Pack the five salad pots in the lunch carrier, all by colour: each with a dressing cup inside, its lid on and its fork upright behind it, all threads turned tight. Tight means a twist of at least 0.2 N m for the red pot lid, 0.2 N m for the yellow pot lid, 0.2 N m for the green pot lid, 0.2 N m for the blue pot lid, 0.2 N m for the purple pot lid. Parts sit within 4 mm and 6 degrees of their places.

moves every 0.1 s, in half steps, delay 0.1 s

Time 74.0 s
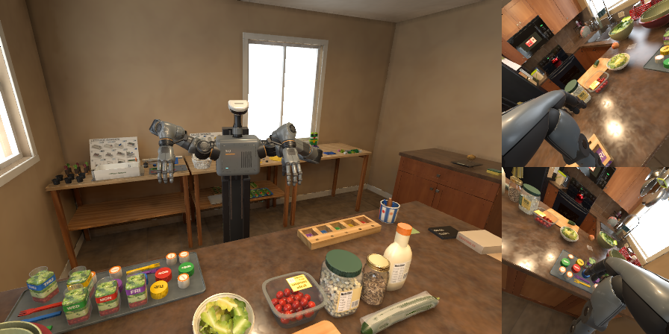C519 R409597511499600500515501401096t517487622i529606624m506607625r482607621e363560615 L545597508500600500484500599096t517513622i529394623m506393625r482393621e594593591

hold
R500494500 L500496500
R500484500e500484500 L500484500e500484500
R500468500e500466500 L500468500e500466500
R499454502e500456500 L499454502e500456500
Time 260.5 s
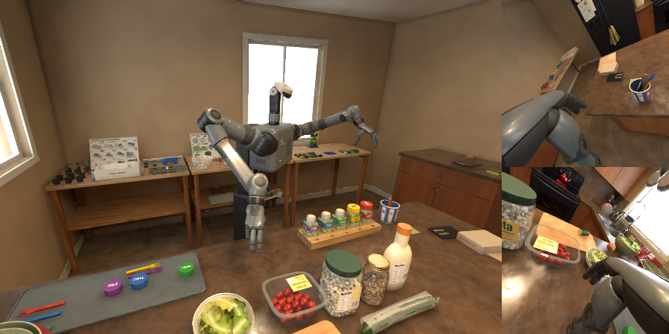C519 R501638445500600500476500403080t517499624i528595624m506595625r487540567e459531519 L683584623500600500414500550096t517513622i529394623m506393625r482393621e611572702

R380514497500538500500e556434490
R376524497500542500500e532470485
R369534498500548500500e506502485
R364538499500552500500e497516481
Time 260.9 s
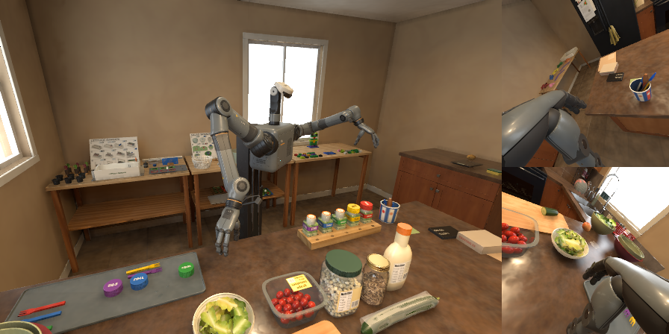C519 R479641444500600500452500412080t517499624i528595624m506595625r487540567e466523517 L683584623500600500414500550096t517513622i529394623m506393625r482393621e611572702

R364540499502552501500e498522473
R369540498502552501500
R382540497501548503500
R408540499501538503500
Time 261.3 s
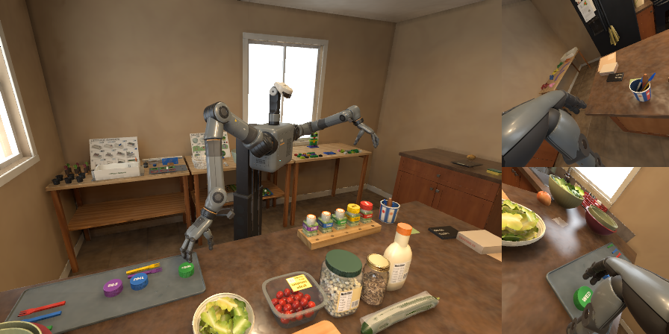C519 R450649443501600500422501437080t517499624i528595624m506595625r487540567e466527512 L683584623500600500414500550096t517513622i529394623m506393625r482393621e611572702

R437534500499526502500
R470520501499512502500
hold
hold
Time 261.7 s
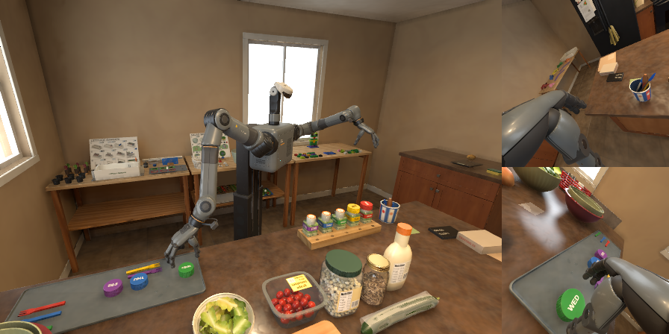C519 R438655443500600500413500450080t517499624i528595624m506595625r487540567e467532505 L683584623500600500414500550096t517513622i529394623m506393625r482393621e611572702

R502500501500500500500
hold
R501500498
hold
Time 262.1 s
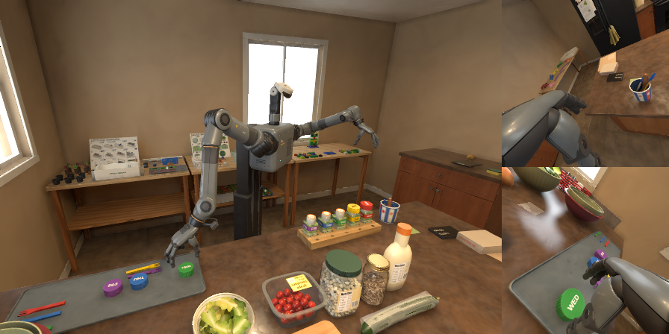C519 R439655443500600500413500450080t517499624i528595624m506595625r487540567e467532505 L683584623500600500414500550096t517513622i529394623m506393625r482393621e611572702

hold
R501518498t500504500i500495500m500496500
R502536496t500505500i499494500m500495500
R502544496t500505500m500495500
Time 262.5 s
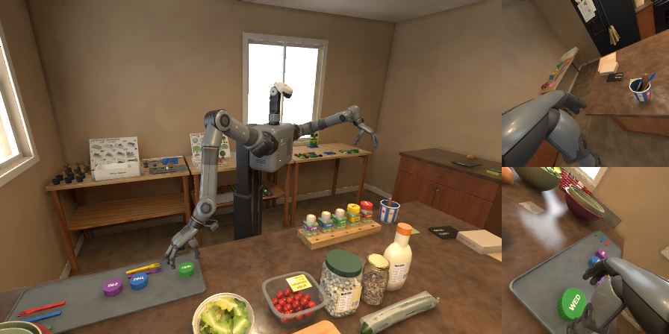C519 R439658443500600500413500450076t517500624i528592624m506593625r487540567e467533504 L683584624500600500414500550096t517513622i529394623m506393625r482393621e611572702

R499540497m500499500
R501530498t500508501i500496501m500496500r500500498
R500518500t500501500i500500501m500499500r500499500
Ri500501500m500499500r500500501
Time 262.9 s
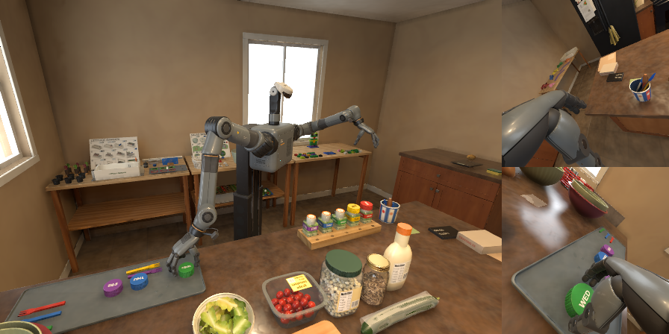C519 R439666442500600500413500450064t517507624i527587625m506589625r487540566e469539498 L683584623500600500414500550096t517513622i529394623m506393625r482393621e611572702

Rr500500501
R500500500
hold
Rt500503500i500497500m500497500
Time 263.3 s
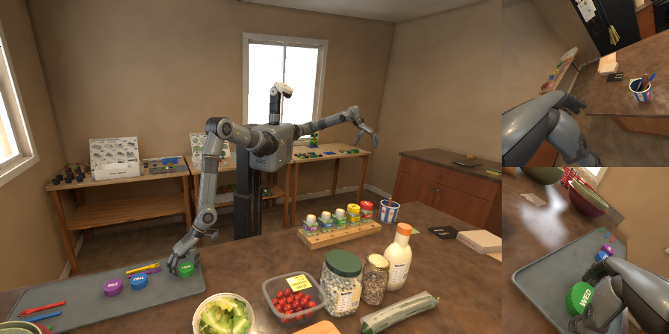C519 R439666442500600500413500450068t517505624i527589625m506589625r487540567e469540497 L683584623500600500414500550096t517513622i529394623m506393625r482393621e611572702

Rt500505500i500495500m500495500
Rt500505500m500495500
Rt500505500i500495500m500495500
Rt500504500i500495500m500495500
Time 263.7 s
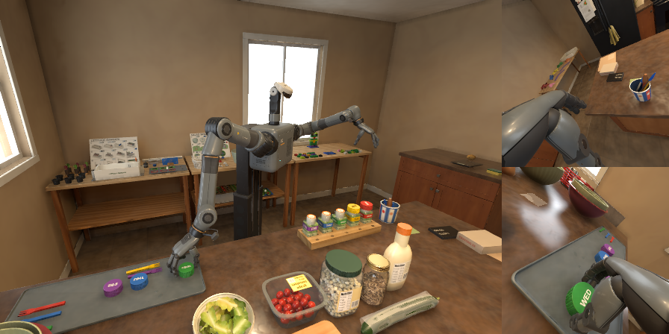C519 R439666442500600500413500450059t517509624i527585625m506584625r487540567e469540497 L683584623500600500414500550096t517513622i529394623m506393625r482393621e611572702

Rt500504500i500495500m500495500
Rt500504500i500495500m500495500
Rt500501500i500499500m500499500
Rt500506500i500498500m500498499r500500499
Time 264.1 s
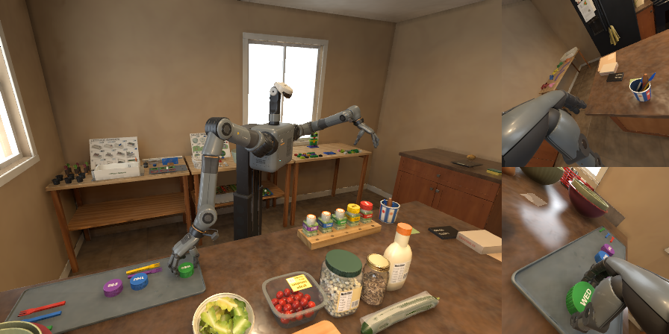C519 R439666442500600500413500450052t517511624i527580625m506580625r487540567e469540497 L683584623500600500414500550096t517513622i529394623m506393625r482393621e611572702

Rt501513499i500495500m500495499r500500497
R502496501t501517498i499493499m500493498
R508472501500496500500r500500497
R519448501500488500500t501516498i499491499m500491498r500500497
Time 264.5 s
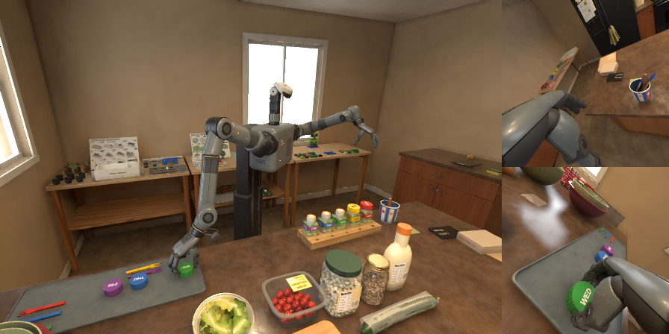C519 R440664442500600500414500449050t517513624i527580625m506580624r487540564e468538499 L683584623500600500414500550096t517513622i529394623m506393625r482393621e611572702

R547440502500468500500r500500497
R579442502500446500500r500500497
R607448503500432500500r500500497
R622454502500424500500
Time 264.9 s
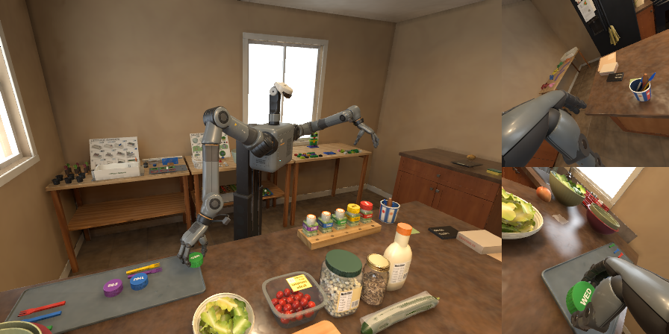C519 R451653443499600500431500427050t517513624i527580625m506579624r487540561e466531508 L683584624500600500414500550096t517513622i529394623m506393625r482393621e611572702

R629458501501420498500r500501497
R627460500499422497500
R611464502499432497500e500484522
R594470502501442498500r500501499e514480502
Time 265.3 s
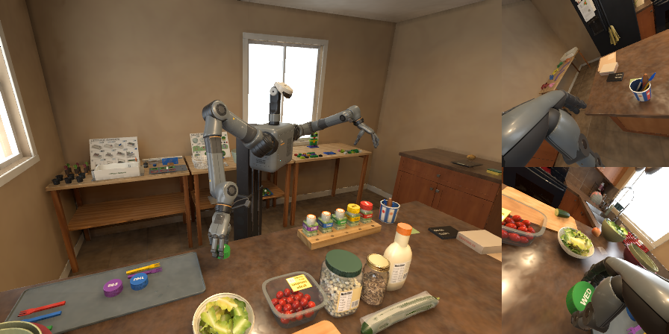C519 R481643443500600499486499401050t517513624i527580625m506579624r487541557e463525519 L683584623500600500414500550096t517513622i529394623m506393625r482393621e611572702

R584474502501446498500e520482493
R582478501502448496500e508496497
R575486502503452499500e487514501
R571488501502454501500
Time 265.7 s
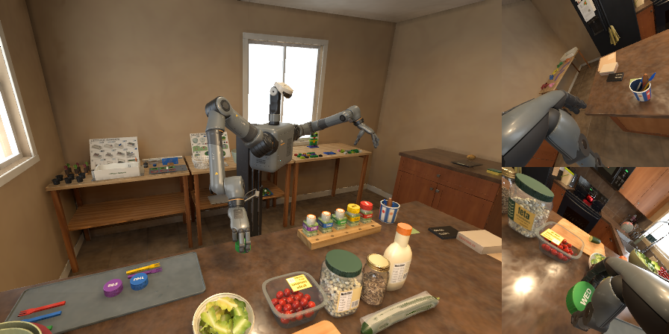C519 R498638444500600500524500403050t516513624i527580625m506579624r487542557e465523518 L683584623500600500414500550096t517513622i529394623m506393625r482393621e611572702

R583486504501448498500e465542507
R606484504501434498500e466554493
R631486508500420500500e473564470
R638490511498420499500
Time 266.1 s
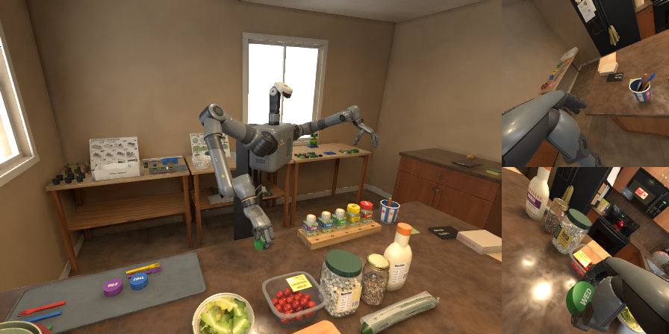C519 R516635445500600501559500419050t516513624i527580625m506579624r487542557e460530518 L683584624500600500414500550096t517513622i529394623m506393625r482393621e611572702

R635494518500424500500
R633492528500428500500
R629490540500432500500
R625490549501436498500
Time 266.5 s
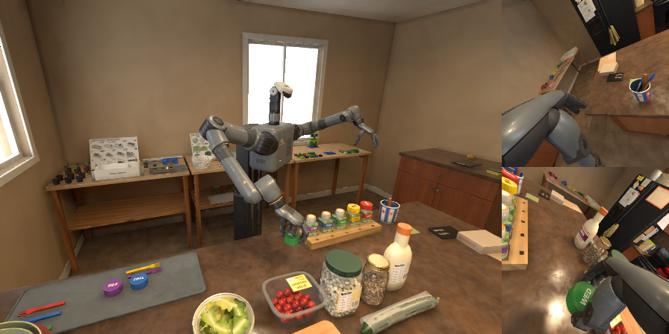C519 R545634450499600501593501463050t516513624i527580625m506579624r487542557e462541505 L683584623500600500414500550096t517513622i529394623m506393625r482393621e611572702

R623490559499442497500
R618492565499448497500
R612492574500454500500
R608492581500460500500
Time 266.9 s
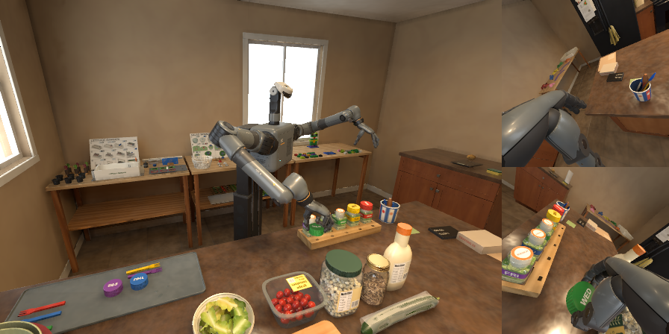C519 R570633464500600501600500505050t516513624i527580625m506579624r487542557e473545491 L683584623500600500414500550096t517513622i529394623m506393625r482393621e611572702

R602492589500466500500
R594492597501472498500
R588490603501476498500e572506467
R581490609500482500500e579500472
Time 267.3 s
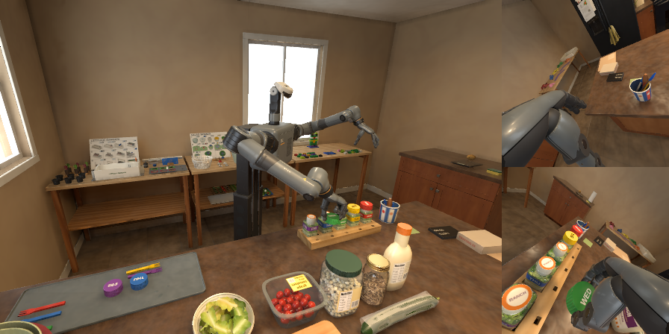C519 R594631486500600501595500530050t516513624i527580625m506579624r487542557e492548480 L683584623500600500414500550096t517513622i529394623m506393625r482393621e611572702

R576492609500486500500e585496476
R571496607501490498500e587490484
R561500594501492498500
R546512573500492500500
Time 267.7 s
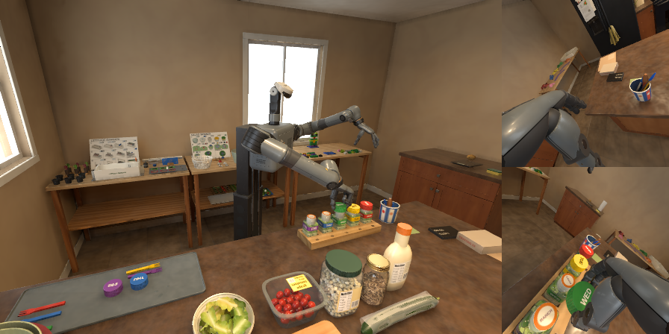C519 R607630506500600501593500538050t516513624i527580625m506579624r487542557e506547477 L683584623500600500414500550096t517513622i529394623m506393625r482393621e611572702

R529520546
R511514522
hold
hold
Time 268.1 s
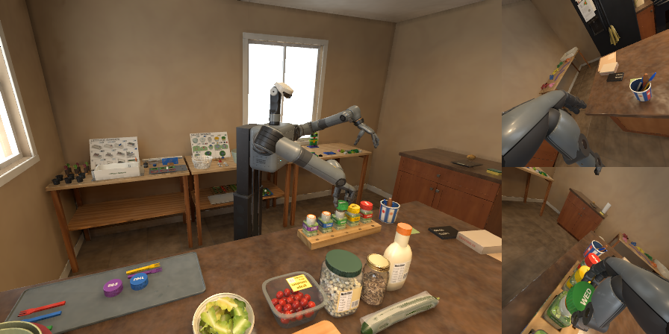C519 R612633515499600501591501540050t516513624i527580625m506579624r487542557e518546476 L683584623500600500414500550096t517513622i529394623m506393625r482393621e611572702

hold
R498506504
R499514508
R498516506
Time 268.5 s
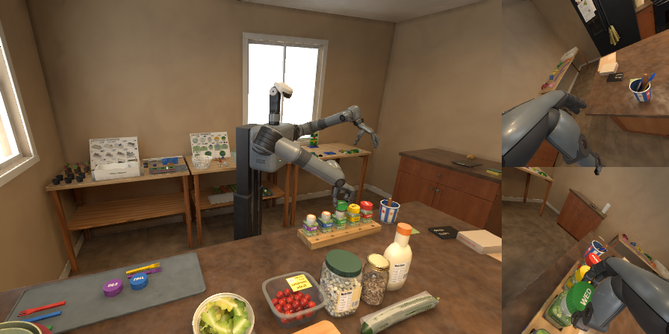C519 R612634515499600501592500540050t516513624i527580625m506579624r487542557e518546476 L683584623500600500414500550096t517513622i529394623m506393625r482393621e611572702

R499514502
R498516499
R498518499
R500518500
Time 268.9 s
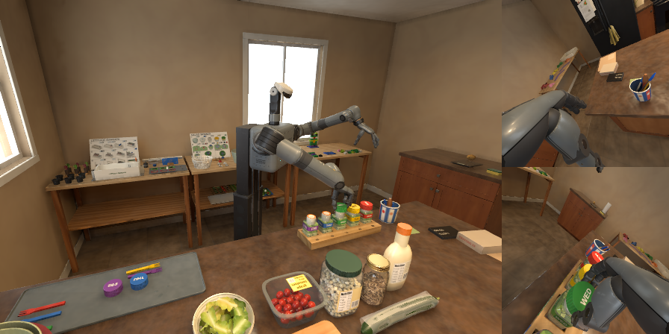C519 R612637516499600501591500540050t516513624i527580625m506579624r487542557e520547476 L683584623500600500414500550096t517513622i529394623m506393625r482393621e611572702

R502518501
R500516500
R500514500
hold
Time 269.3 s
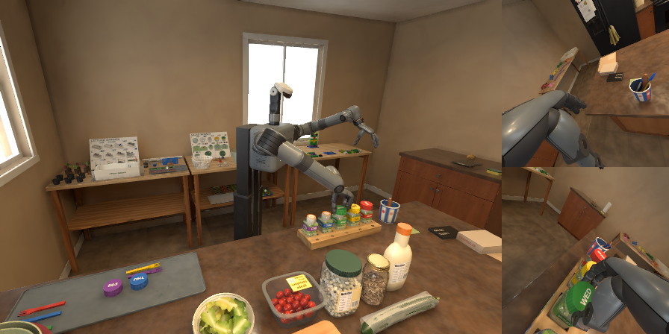C519 R612641516499600501591500540050t516513624i527580625m506579624r487542557e521549475 L683584623500600500414500550096t517513622i529394623m506393625r482393621e611572702

hold
Rt503516498m500492499r500501500
R500500500
hold
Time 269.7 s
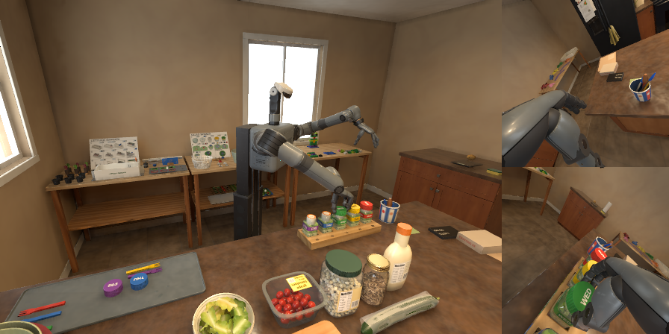C519 R612641516499600501591500540050t517513624i527580625m506579625r486543557e522549475 L683584623500600500414500550096t517513622i529394623m506393625r482393621e611572702

Re491516496
R499500502e481534492
R499500502501500498500e480540492
Re483542493
